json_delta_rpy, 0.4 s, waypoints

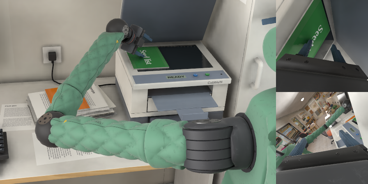R 550 -147 501, -6 99 -12, 91 0 -42, 110. L 909 218 261, 46 -66 -59, 34 -48 81, 64. Camera -831 649 1044, 85 -20 -49, -21 -98 4

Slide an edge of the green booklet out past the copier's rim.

{"right": {"position": {"x": 0.2, "y": 0.7, "z": 0.1}}, "left": {"position": {"x": 0.5, "y": 66.2, "z": -3.5}, "rotation": {"roll": 0.4, "pitch": 0.2, "yaw": 0.0}, "grip": 0.59}}
